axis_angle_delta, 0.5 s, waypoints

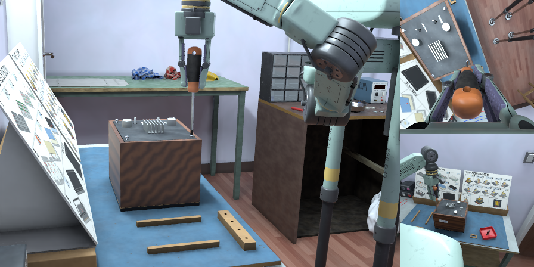R 605 69 304, 0 0 -100, -93 35 0, 29. Base. Camera 869 1120 441, -25 -94 -24, -97 25 4

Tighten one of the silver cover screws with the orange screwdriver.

position: 0.0 0.1 -0.1; rotation: 0.00 0.00 -1.00 62.8; gripper: 0.0
base: 0.0 0.0 0.0
